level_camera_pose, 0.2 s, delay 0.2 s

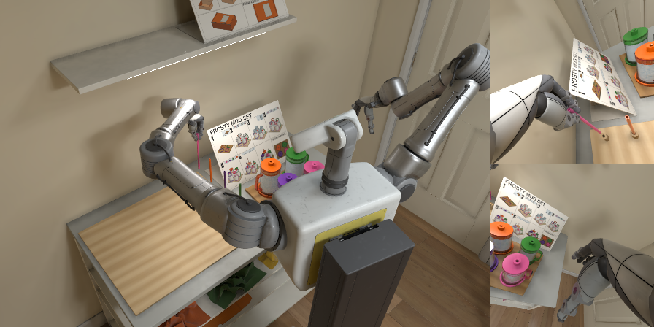R 470 933 1362, 0 100 0, -42 0 91, 104, tips 9 -10 133, 25 112 135, 7 113 135, -11 113 131. L -199 1047 1418, 1 100 3, -50 3 -86, 0, tips 17 -42 134, 26 -57 136, 7 -54 135, -11 -45 66. Base. Camera 1320, 0 64 76, 100 -1 0
R617733590500600500458500591104t500500500i500500500m500500500r500500500 L450762605501600503450503414000t500500500i500500500m500500500r500500500 B500500500

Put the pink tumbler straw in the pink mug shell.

R618733590500600500458500591104 L465742603502600502445503417000t500497499i499503499m500501500r500500501
